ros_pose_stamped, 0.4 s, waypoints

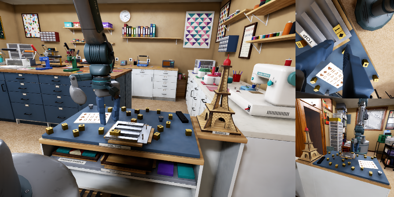R 442 87 81, 2 -1 -100, -81 59 -2, 30. Base. Camera 11 -259 340, 89 35 -30, 38 -92 3
pose: {position: {x: 0.4423, y: 0.0867, z: 0.0810}, orientation: {x: -0.452, y: 0.892, z: -0.010, w: 0.007}}
gripper: {position: 0.0296}
base: {forward: 0.0000, left: 0.0000, turn_left: 0.000}

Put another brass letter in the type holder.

pose: {position: {x: 0.4361, y: 0.1064, z: 0.0763}, orientation: {x: -0.756, y: 0.654, z: -0.004, w: 0.006}}
base: {forward: 0.0000, left: 0.0001, turn_left: 0.000}
